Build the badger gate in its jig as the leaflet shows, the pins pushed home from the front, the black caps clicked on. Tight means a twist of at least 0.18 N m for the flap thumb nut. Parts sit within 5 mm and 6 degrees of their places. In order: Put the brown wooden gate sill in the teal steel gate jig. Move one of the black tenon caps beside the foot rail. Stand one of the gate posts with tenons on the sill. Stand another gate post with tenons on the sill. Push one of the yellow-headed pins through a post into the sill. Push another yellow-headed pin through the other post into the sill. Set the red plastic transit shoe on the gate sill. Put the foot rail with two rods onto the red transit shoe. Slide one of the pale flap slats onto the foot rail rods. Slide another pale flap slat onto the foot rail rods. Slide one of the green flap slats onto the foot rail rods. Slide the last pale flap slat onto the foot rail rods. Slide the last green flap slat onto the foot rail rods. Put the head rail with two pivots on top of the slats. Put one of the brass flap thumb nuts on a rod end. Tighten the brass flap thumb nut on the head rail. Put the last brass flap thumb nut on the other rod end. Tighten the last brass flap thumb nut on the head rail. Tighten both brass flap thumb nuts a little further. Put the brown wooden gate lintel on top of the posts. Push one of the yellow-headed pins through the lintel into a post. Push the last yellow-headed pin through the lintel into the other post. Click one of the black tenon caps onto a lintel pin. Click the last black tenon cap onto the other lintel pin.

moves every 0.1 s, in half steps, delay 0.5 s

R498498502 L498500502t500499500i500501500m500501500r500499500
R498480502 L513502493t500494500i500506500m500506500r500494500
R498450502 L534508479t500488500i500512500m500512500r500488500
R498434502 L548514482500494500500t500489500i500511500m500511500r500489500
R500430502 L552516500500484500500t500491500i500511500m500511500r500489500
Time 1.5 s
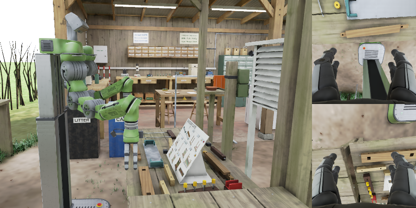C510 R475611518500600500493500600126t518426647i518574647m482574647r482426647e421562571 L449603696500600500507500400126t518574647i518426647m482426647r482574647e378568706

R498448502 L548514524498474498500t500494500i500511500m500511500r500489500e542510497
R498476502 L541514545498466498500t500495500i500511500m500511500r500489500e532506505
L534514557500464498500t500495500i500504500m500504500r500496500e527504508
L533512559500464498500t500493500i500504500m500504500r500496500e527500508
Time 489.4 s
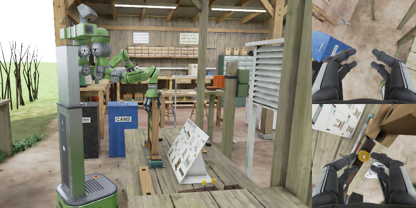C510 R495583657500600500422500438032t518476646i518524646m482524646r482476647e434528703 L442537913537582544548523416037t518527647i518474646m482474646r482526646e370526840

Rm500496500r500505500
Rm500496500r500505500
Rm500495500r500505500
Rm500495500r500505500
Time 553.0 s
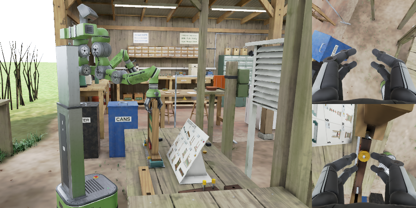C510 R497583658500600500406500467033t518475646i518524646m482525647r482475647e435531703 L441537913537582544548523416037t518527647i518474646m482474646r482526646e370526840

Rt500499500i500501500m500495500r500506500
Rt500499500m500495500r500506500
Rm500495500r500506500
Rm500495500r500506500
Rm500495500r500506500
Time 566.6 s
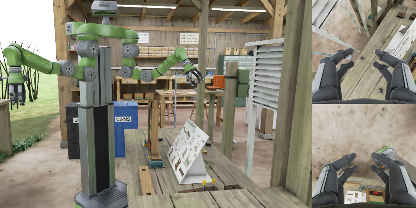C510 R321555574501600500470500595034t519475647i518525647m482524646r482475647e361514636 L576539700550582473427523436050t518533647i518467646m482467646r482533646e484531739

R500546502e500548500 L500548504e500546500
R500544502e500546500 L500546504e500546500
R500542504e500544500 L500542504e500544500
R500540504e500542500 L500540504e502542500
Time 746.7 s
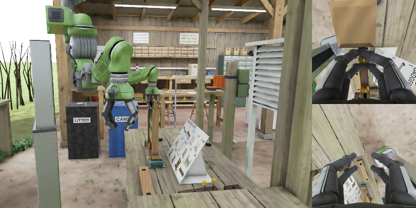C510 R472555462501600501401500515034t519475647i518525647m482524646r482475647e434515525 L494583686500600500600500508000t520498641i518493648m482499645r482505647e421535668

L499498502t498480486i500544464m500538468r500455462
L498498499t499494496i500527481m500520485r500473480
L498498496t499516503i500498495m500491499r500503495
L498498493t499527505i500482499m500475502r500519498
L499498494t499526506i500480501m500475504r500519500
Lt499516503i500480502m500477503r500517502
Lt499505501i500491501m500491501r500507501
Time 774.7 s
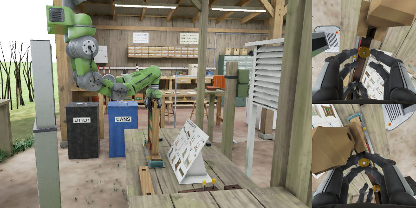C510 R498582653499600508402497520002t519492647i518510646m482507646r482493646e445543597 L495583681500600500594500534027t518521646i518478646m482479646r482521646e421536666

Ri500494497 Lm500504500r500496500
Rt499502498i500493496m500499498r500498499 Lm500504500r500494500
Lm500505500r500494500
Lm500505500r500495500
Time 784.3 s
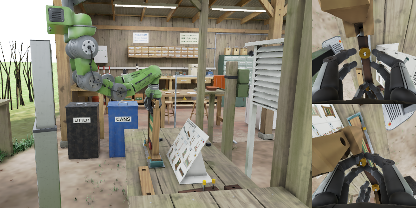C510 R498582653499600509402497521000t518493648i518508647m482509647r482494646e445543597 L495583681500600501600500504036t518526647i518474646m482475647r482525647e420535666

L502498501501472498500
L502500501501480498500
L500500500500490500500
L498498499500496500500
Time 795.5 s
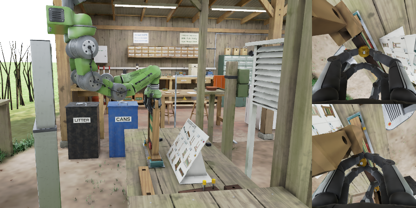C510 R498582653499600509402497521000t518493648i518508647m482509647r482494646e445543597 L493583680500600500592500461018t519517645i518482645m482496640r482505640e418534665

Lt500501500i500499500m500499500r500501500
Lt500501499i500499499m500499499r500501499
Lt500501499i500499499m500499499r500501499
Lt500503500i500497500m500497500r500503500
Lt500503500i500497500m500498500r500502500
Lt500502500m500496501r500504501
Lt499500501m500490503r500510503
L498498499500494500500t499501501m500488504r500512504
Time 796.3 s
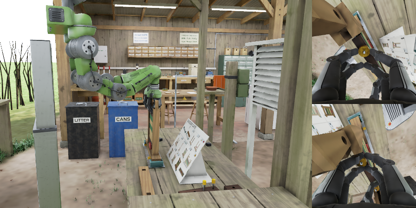C510 R498582653499600509402497521000t518493648i518508647m482509647r482494646e445543597 L493583680500600500592500460025t519520645i518480646m482493641r482507642e418534665

L506498499500456500500i500499501m500490504r500510504
L513498500500414500500m500493502r500507502
L516498500500398500500m500496501
L514498501502394501500
L513498506502394501500
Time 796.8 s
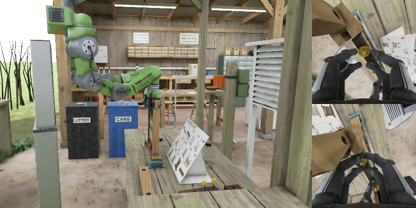C510 R498582653499600509402497520000t518493648i518508647m482509647r482494646e445543597 L493583680500600500592500460030t519523646i518477646m482485643r482515643e418534665

L511498506501402498500t500501500r500501500
L505498504501438498500
L500498500500478500500
hold
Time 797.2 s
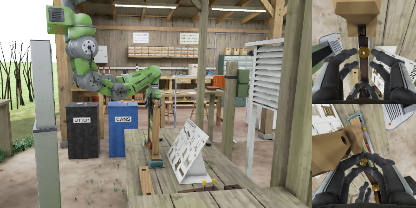C510 R498582653499600509402497521000t518493648i518508647m482509647r482494646e445543597 L496583681500600500598500521032t519524646i518476647m482477646r482523646e421535666

hold
hold
Lm500499500
hold
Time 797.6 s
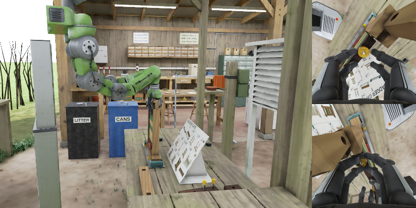C510 R498582653499600509402497520000t518493648i518508647m482509647r482494646e445543597 L498583682499600501570500571033t519525646i518476647m482476646r482524646e424537667

L498500499
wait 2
L497498498
Lt500498500i500503499m500502500r500498500
L497498498t500496500i500506499m500504500r500496500
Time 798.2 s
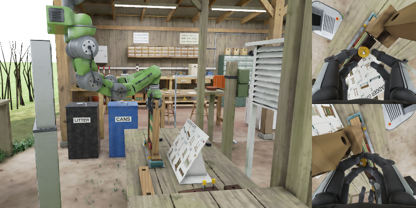C510 R498582653499600509402497520000t518493648i518508647m482509647r482494646e445543597 L498583682499600501570500571033t519525646i518476647m482476646r482524646e424537667

L497498498500502497500t500496500i500505500m500504500r500496500
Lt500496500i500504500m500504500r500496500
Lt500496500i500499500m500504500r500496500
L497498498500502500500t500501500m500504500r500496500
Lt500492498i500513496m500511497r500489497
L498500499500502500500t500474487i500538480m500534481r500466481
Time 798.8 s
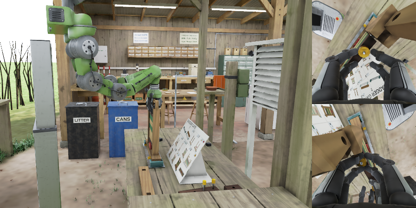C510 R498582653499600509402497520000t518493648i518508647m482509647r482494646e445543597 L498583682500600500570500571027t519522646i518479646m482478646r482522646e424537667

L497498498500510500500t500461476i500551463m500546464r500454464
L491498495500548500500t500460473i500552458m500539467r500461467
L486498492500582500500t500459472i500554455m500539466r500461466
L488496493500560500500t500459472i500554455m500540466r500460466
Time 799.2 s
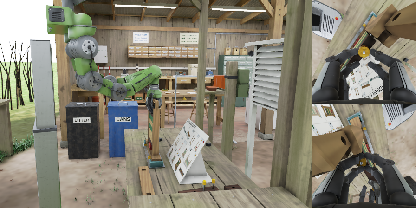C510 R498582653499600509402497520000t518493648i518508647m482509647r482494646e445543597 L498583681500600500571499570026t519521647i518479646m482483646r482517646e423537667

L494496495500522500500t499458471i500555453m500540464r500460464
Lm500540465
Lt498459471i500554454r500460465
L497496498500508500500
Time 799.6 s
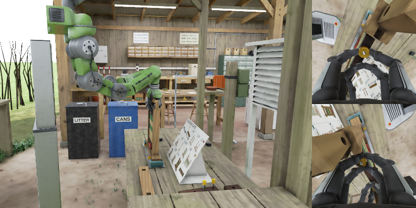C510 R498582653499600509402497520000t518493648i518508647m482509647r482494646e445543597 L497583681500600500586500550019t519517645i518483645m482496640r482504640e423537666

L490496497500548500500t499459472i500554455m500539466r500461466
L485498496500582500500
L487498497501562498500
hold
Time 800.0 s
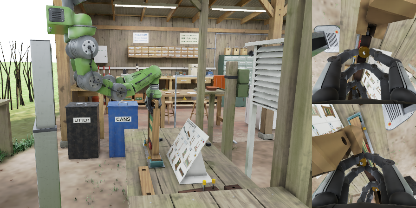C510 R498582653499600509402497521000t518493648i518508647m482509647r482494646e445543597 L496583680500600500594500534018t519517645i518483645m482496640r482504640e422536666

hold
hold
Rt497502499r500496502 Lt498467481i501546469m500533476r500467476
Rt499501500r500499501 Lt499488495i500518493m500513494r500487494
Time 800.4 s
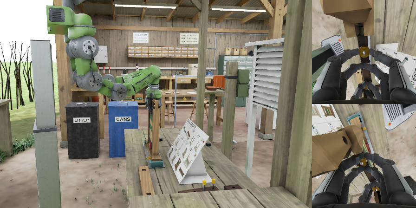C510 R498582653499600509402497521000t518493648i518508647m482509647r482495646e445543597 L495583680500600499600500497019t520517645i518483645m482496640r482504640e420536666

Rt500499500i500501500m500501500r500499500 Lt500501500i500500501m500501500r500499500
Rt499498500m500502500r500498500 Lt500501500i500499500m500499500r500501500
Rt499497500i500502500m500502500r500497500 Lt500501500i500499500m500499499r500501499
Rt499496500i500503500m500503500r500496500 Lt500501499i500499499m500499499r500501499
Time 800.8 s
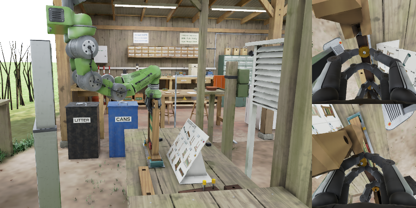C510 R498582653499600509402497521000t518494648i518508647m482509647r482495645e445543597 L494583680501600500600499494019t520517645i518483645m482496640r482504640e419536666

Rt499492500i500506500m500505500r500493500 Lt499504500i500496500m500494501r500506501
Rt499486499i500511500m500510500r500485501 Lt498505500i500495500m500488503r500512503
Rt499480499i500515500m500514500r500477501 Lt498505501m500487504r500514504
Rt499479498m500512499r500474500 Lt499502501m500489504r500511504
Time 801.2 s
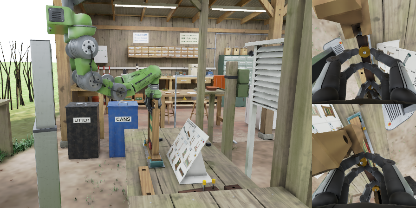C510 R498582653499600509402497521000t519493648i518509647m482510647r482494645e445543597 L494583680501600500600499493024t521520646i518480646m482493642r482507642e419535666

Rt499483498i500506500m500506499r500476500 Lm500493502r500507502
Rt499487499i500502500r500480501 Lm500496501r500504501
Rt499493501r500490502 Lt499495500i500500501
Rt499500502r500498502 Lt499494499
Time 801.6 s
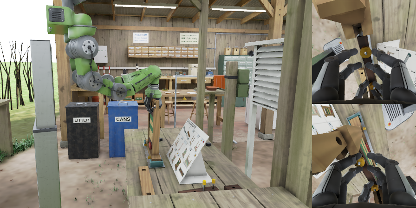C510 R498582653498600509402497520017t519484646i518517647m482517647r482486645e445543597 L494583680501600500600499493033t519526646i518476646m482485643r482515643e419536666

Rt500504501i500492498m500492498r500507500 L498500496t500495499m500499500
Rt500519496i500472489m500473490r500530491
Rt500500501i500502500m500502501r500500501 Lt501500500
Rt500501502m500510503r500495503
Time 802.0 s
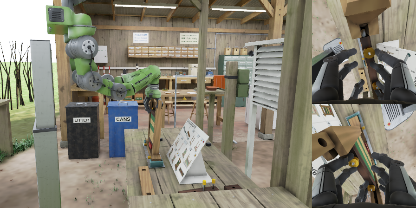C510 R497582654498600509402496520042t519468644i518526647m482526646r482473644e445543597 L494583681501600500600499492040t519531647i518475646m482476646r482524646e419535666

Ri500516504r500489504
Ri500507501
R500494497 L498496499
R498474496 L498484499
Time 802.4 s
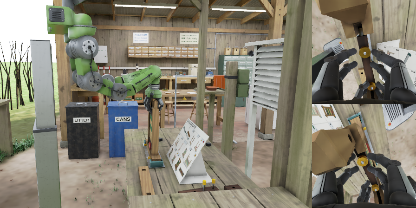C510 R499582652498600509402497521018t518477644i518511642m482511642r482484642e445543597 L494583680501600500600499493034t518524646i518475647m482476646r482524646e419536666

R499454494 L498474499
R498454493 L497470498
R497464495 L497472498
R497480498e503478502 Le506494502
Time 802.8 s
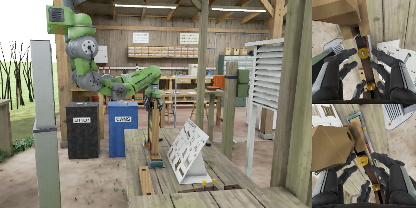C510 R498582653499600508402497520036t518474647i518526646m482525647r482474646e445543597 L494583680501600500600499493034t519525646i518475647m482475646r482524646e419536666

L498494499
hold
hold
R499498502498490499500 L498498509496508499500
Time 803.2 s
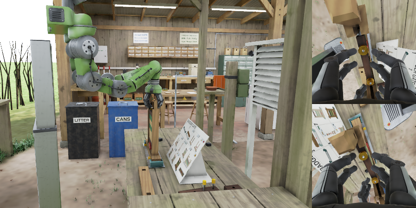C510 R498574652499600509402497520037t518474647i518526646m482526647r482474646e446539598 L494578680501600500600499493034t519525646i518475647m482475646r482524646e420533666

R498500503497480498500 L496500518491516498500
R495504506497472498500 L495504522488518499500
R495506509496468499500 L495510519490516500500
R495506509494466498500 L497516510
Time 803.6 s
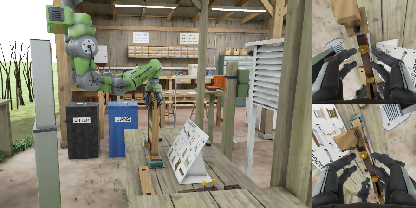C510 R498573652499600509402497521037t518474647i518526646m482526647r482474646e446537597 L494577680501600500600499493034t519525646i518475647m482475646r482524646e420533666

R495504509495464496500 L499520502498504499500
R495506509495464496500 L498518496
R495506506495464496500 L497514495
R495508503497464498500 L497508498
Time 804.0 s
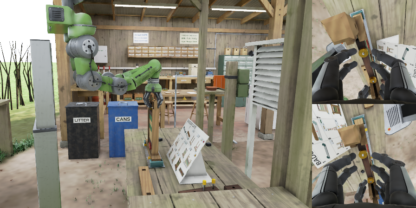C510 R498573653498600506400498504037t518474647i518526646m482526647r482474646e446536599 L494577684501600493598498482034t519525646i518475647m482475646r482524646e420532668

R494510501498466499500
R494512498498468499500 L498498499
R492514497500470500500
R495518496500478500500
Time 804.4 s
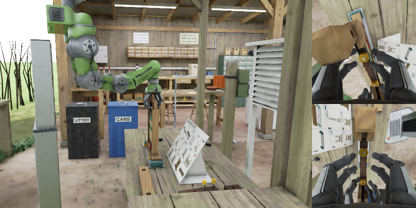C510 R498575655499600501403500477037t518474647i518526646m482526647r482474646e446533601 L494582684501600492598498479034t519525646i518475647m482475646r482524646e420534670

R497520498501490498500
R497518498
R497516498500500500500
hold
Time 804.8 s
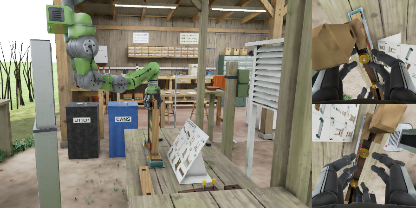C510 R497578656500600500412500453037t518474647i518526646m482526647r482474646e445533602 L494583684501600492598497479034t519525646i518475647m482475646r482524646e420534669

hold
hold
Lt499483500i500515500m500514501r500486501
hold
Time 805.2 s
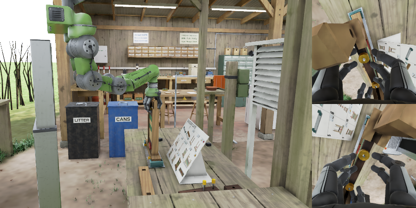C510 R496582656500600500415500447037t518474647i518526646m482526647r482474646e444536601 L494582684501600492598497479034t519525646i518475647m482475646r482524646e420534669

Li500516499m500514500r500486500
Lt500493499i500517497
Lt500491499i500519496r500494499
Lt500489497r500492498
Lt500488496r500489497
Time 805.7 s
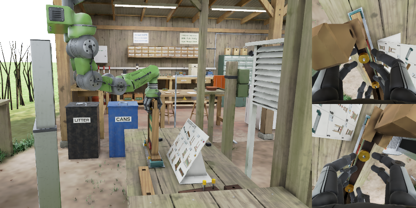C510 R497583656500600500415500447037t518474647i518526646m482526647r482474646e444536601 L494582684501600492598497479028t519521647i518477647m482478647r482522647e420534669

Lt499488494r500488495
Lt498491493r500487493
Lt497499496r500487492
hold
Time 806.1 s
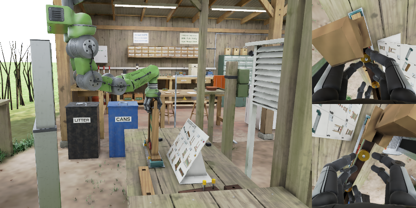C510 R496583656500600500415500447037t518474647i518526646m482526647r482474646e444536601 L494582685501600492598498479010t519510648i518484650m482491647r482511648e420534669

hold
R500502497t500503500i500498500m500497500r500503500 Lt500518510r500500501
R498502496502502501500t500509500i500492500m500492500r500508500 Lt501526513r500499501
R498500496502504501500t500506500i500489500m500495500r500510500 Lt501531512r500497500
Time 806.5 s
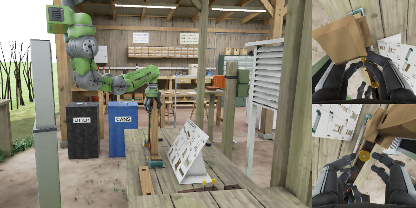C510 R496583656500600500415500447037t518474647i518526646m482526647r482474646e444536601 L494582684501600492598498480000t519498643i518486651m482492647r482508647e420534669

R498500496500504500500t500501499i500496500m500495500r500505500 Lt499533509r500490497
R498502496500504500500i500496500m500495500r500504500 Lt497531506r500487495
Rt500517494i500486494m500484494r500515494 Lt495525503
R500500497500504500500t500533486i500464480m500464480r500536480 Lt496499496r500496498
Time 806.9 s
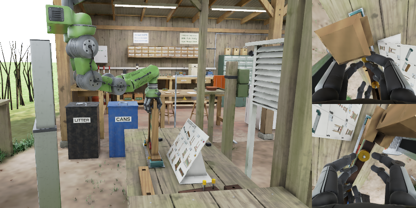C510 R496583656500600500415500447034t518476647i518525646m482524647r482475646e444536601 L494582685501600492598498480000t519502644i518489650m482492647r482512648e420534669

R500498497500504500500t500543473i500451460m500453460r500548460 L502500497500500500500t500479494r500502501
R500498497500504500500t500545468i500448452m500458460r500542460 Lt502478495r500504502
R498496499500510500500t500545469i500448453m500459463r500541462 Lt502484497
R503496500500542500500t500544470m500459464r500541463 Lt503479494i500501500r499506503
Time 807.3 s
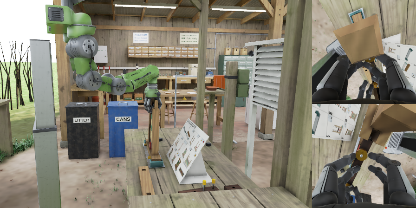C510 R496583656500600500414500449025t518476647i518517646m482517646r482483646e444536600 L493582685501600492598497480016t518532654i518500646m482490647r482502645e420534670

R507496501500568500500i500447452m500459463r500541462 Lt502475490r499507503
R507496498500552500500t501544470
Lt498499498
Lt498502500
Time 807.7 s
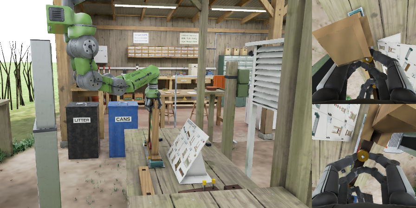C510 R497583656500600500412500452018t518481645i518515645m482505640r482496641e444537600 L494582684501600491598497479001t518517649i518500646m482488648r482500643e420534669

R500496497
Lt497499499
Lt495498499
L500500497t494497498
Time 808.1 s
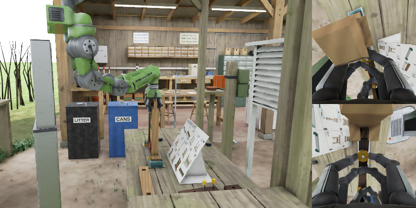C510 R498583656500600500401500484018t517481645i518515645m482505640r482496641e445538601 L494582684501600491598497479000t521506647i518495648m482487648r482499643e420534669

Lt493496497
Lt493495496
Lt493494496
hold
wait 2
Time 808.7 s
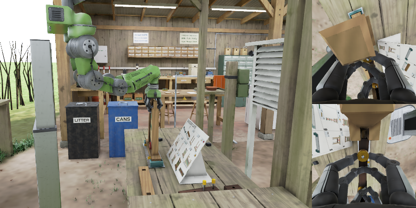C510 R498583656500600500401500485018t518481645i518515645m482505640r482496641e446538602 L494582685501600491598497480000t519509647i518497647m482488648r482501644e420534670

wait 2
R507496495500548500500 Le504494501
R511494493500588500500
R508496493500564500500
R503496492500524500500
hold
R499496494
hold
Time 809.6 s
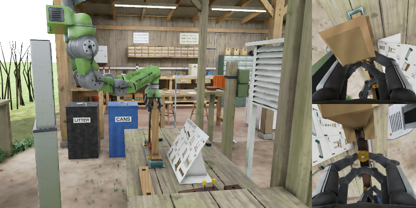C510 R499583656500600500400500508018t518481645i518515645m482505640r482496641e446538602 L494582685501600491598497480000t519509646i518497647m482488648r482501644e420534670

R499496494500508500500
R503494492500540500500
R507494491500566500500
R506496492500550500500
hold
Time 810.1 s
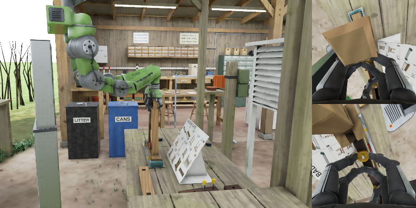C510 R500583656500600500403500526018t517481645i518516645m482505640r482496641e447539602 L494582685501600491598497480000t519509646i518497647m482488648r482501643e420534670

R499494494500506500500
hold
hold
Rt502535480i499454467m500466474r500534473
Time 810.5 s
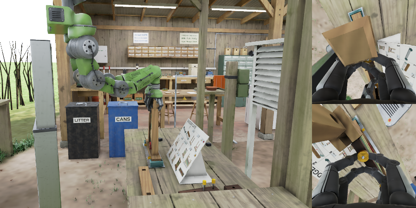C510 R500583656500600500413500549018t517481645i518516645m482505640r482496641e447540602 L494582685501600491598497480000t519509646i518496647m482488648r482501643e420534670

Rt501513495i500481492m500487493r500514493
Rt500499500i500500501m500500501r500500501
Rt500499500i500501500m500501500r500499500
Rt500499499i500501499r500499499
Rt500499500i500501499m500501499r500499499
Rt500497499i500502499m500502499r500498499
